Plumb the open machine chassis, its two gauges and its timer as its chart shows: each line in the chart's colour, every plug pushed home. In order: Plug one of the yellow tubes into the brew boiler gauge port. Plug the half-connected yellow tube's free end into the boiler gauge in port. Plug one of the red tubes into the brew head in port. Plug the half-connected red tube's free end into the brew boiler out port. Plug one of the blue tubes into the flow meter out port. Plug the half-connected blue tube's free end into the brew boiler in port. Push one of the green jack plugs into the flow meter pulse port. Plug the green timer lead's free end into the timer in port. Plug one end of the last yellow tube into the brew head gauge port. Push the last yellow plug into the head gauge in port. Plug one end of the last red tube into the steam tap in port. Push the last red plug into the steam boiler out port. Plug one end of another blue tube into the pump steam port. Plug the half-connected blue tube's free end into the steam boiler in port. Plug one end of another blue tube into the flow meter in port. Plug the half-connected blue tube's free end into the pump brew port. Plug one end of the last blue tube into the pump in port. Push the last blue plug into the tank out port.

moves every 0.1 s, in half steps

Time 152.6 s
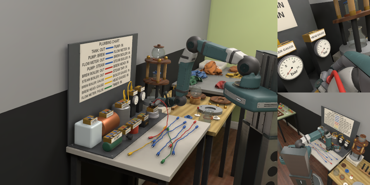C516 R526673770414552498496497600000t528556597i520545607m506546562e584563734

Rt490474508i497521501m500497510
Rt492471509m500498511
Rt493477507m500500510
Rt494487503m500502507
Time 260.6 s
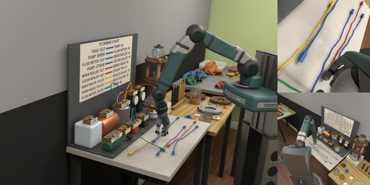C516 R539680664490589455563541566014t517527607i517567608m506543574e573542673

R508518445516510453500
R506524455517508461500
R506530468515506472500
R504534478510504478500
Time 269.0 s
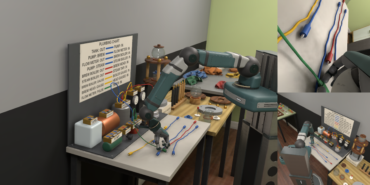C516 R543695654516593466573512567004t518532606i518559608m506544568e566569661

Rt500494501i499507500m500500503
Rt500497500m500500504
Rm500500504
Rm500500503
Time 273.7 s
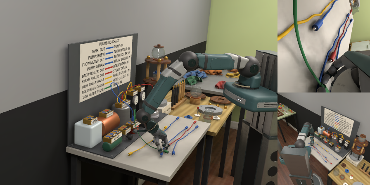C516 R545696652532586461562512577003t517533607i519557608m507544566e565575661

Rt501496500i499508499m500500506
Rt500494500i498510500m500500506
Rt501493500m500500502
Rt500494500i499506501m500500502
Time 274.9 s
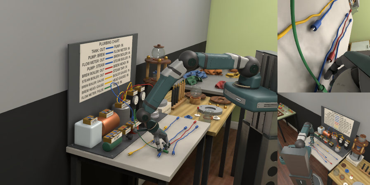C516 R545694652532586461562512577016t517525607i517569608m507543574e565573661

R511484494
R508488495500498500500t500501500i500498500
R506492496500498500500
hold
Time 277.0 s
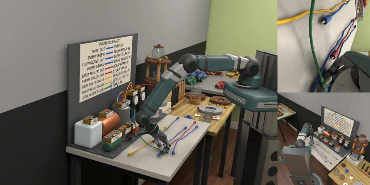C516 R547696649543581459554513583005t517533606i518562607m506543574e565577659

R500504500513510494500t500502500i500496500
R500502500505504498500i500495500
hold
Rt500499499i500499499
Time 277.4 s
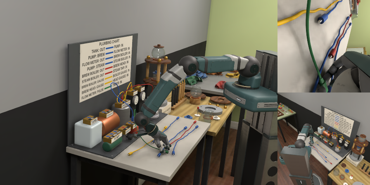C516 R547696649543582461557509582003t517533606i518559608m506543574e566580659

Rt501502498i501498498m500500497
hold
Rt500503499i500497499m500500497
Rm500500497
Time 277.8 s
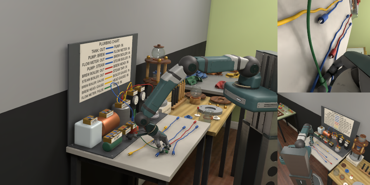C516 R547696649543582461557509582003t518534605i518559607m506543571e566580659

Rt500503499m500500497
Rt500502499m500500497
Rt500503499m500500497
Rm500500497
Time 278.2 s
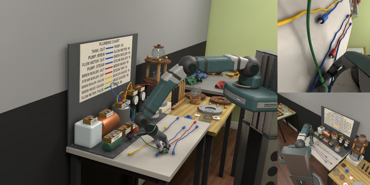C516 R547696649543582461557509582002t518534605i518559607m507543567e566580659

Rt500505498i501494498m500500497
R499488502t501511495i502489495m500501499
R500472504499500502500t502518491i504483490m500501499
R497456514495502507500t502516491i503485490m500501499
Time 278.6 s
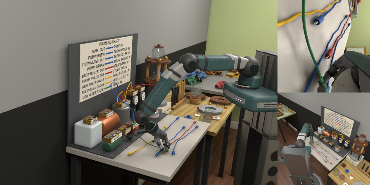C516 R547692650542582461557510582002t518534606i518559608m507544565e566577659

R496450526491502514500t501512494i502488493m500501498
R493454547484502526500t501508496i502491495m500501498
R490460565481502538500
R487462579480502548500t501510495i502490494
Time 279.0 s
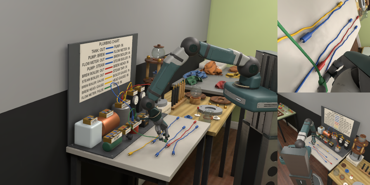C516 R544683660523584450554531578003t518534606i519559608m507545563e567557667

R487464585481502555500t501512494i502488493
R487466585486500559500t501514492i503486491
R487466585492498559500t501516491i503484490
R485468584497496559500t502518489i504483488
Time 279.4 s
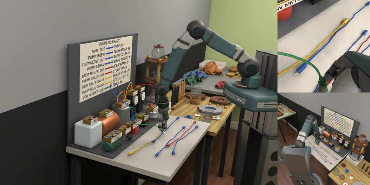C516 R540676679489581443535557575003t518534606i519559608m507545563e574537682

R485472584502496561500t502520488i504481487
R484476586509496561500
R484478586514496559500
R482482587519496557500
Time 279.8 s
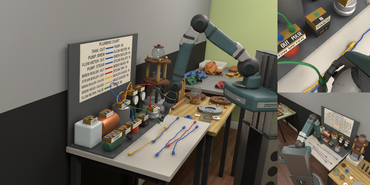C516 R536671696458574448507560580003t518535606i519559608m507545563e581530694

R483486590524496556500
R483490590529496554500
R484492588533496553500
R482494585536498550500
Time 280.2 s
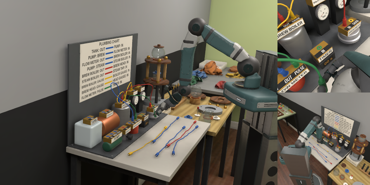C516 R532668714434564460484540590003t518535606i519559608m507545563e580535705

R481496585540500547500
R475496582539500543500
R467498582538502540500
R453500572531502531500
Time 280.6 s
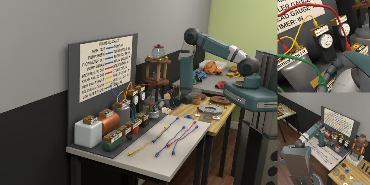C516 R525666731417551476477508597003t518535606i519559608m507545563e576550715

R443504560521502519500
R441506542511500511500
R451508528
R466510517
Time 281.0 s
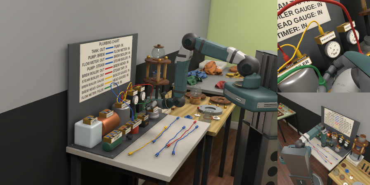C516 R514667739414547480477500597003t518535606i519559608m507545563e575557718

R481514510t502518489i504482487
R492510505t501514492i502485490m500500499
R497504503t501510495i502489493
Rt500508496i501491494
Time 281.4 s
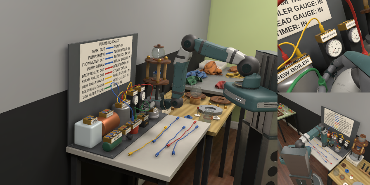C516 R512669740414547480477500597003t518534606i519559608m507545562e574559718

hold
Rt501508496m500500501
hold
hold
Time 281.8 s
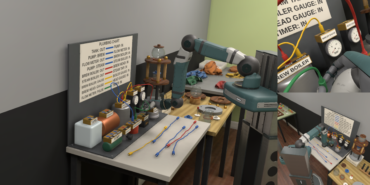C516 R512669740414547480477500597003t518534606i518559608m507545562e574559718

hold
hold
hold
R500502500501498496500
R500502500503498493500
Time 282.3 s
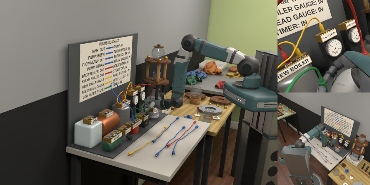C516 R512669740415548479476500597003t518534606i518559608m507545563e574559718

R502504501505496487500
R502506501506496485500
R500506500506494485500
R500506500505496487500
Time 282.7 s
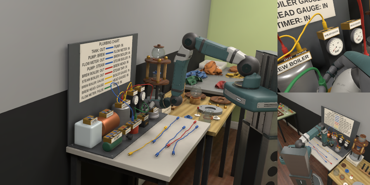C516 R513671740421557479473499596003t518534606i518559608m507545563e575557718

R500504500504496491500
R500502500502498494500
hold
R500500500501500498500
hold
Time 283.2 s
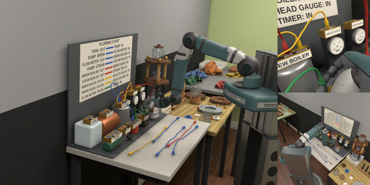C516 R513671740423561478471498596003t518534606i518559608m507545563e575555718

hold
R501502498501500503500
R501504498
R500508500
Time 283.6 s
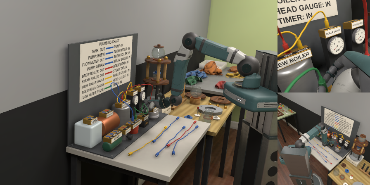C516 R513672740423560479471497596003t518534606i518559608m507545563e575556718

R500510500
R502514501
R502516501
R501518498t499511495i502489494
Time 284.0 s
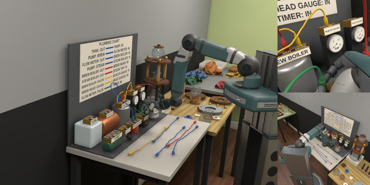C516 R513674740423560479472497596003t519534606i518558607m507545563e575558719

R501518498501500498500t500513494i503487493
R503518497t500515492i503485491
R503520497501498496500t500517491i504484490
R504522495t500518490i504482488
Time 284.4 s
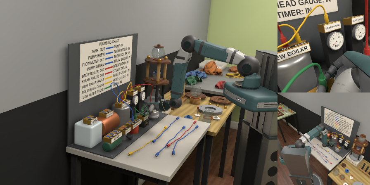C516 R513676740424561479471497596003t519534606i518559607m507545563e574561719

R504520495500498496500t500519489i504481487
R503516497
hold
hold
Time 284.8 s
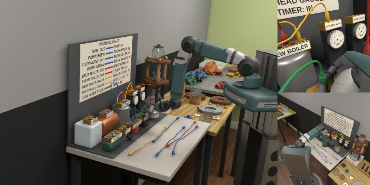C516 R513677740424562478470497595001t520536605i519558607m506545563e574561719

R503506499
R500502500
hold
hold
Rt499513493i503485491
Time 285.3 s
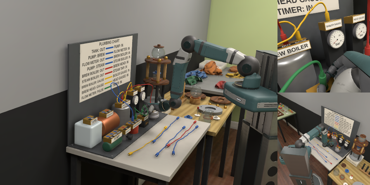C516 R513677740425562478470497595001t520536605i519558607m506545563e574561719

Rt500505498i501494497
Rt500499500i500501500
Rt500497500i500503500
Rt500495500i500505500
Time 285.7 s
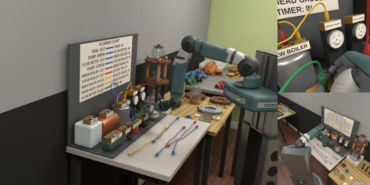C516 R513677740425562478470497595004t520534606i518560607m506545563e574561719

Rt498493501i499507500m500500502
Rm500499508
Rt498498500i499502500
Rm500499511
